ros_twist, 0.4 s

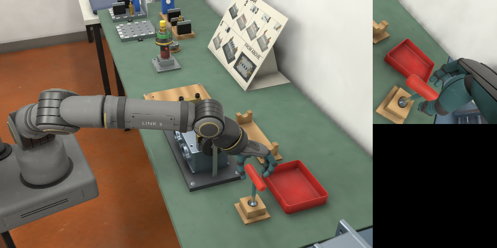R 494 -399 130, 3 -3 -100, 96 -29 3, 39, tips 12 13 105, 20 65 106, 6 65 105. Base. Camera 54 -957 784, 35 73 -59, 89 -46 -4

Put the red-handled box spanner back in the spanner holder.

twist: {linear: {x: -0.063, y: 0.059, z: 0.110}, angular: {x: -0.36, y: -0.39, z: 0.00}}
gripper: {position: 0.039}
thumb: {thumb_x: 0.000, thumb_y: 0.000, thumb_z: 0.000}
index: {index_x: 0.000, index_y: 0.000, index_z: 0.000}
middle: {middle_x: 0.000, middle_y: 0.000, middle_z: 0.000}
cmd_vel: {linear: {x: 0.000, y: 0.000}, angular: {z: 0.000}}
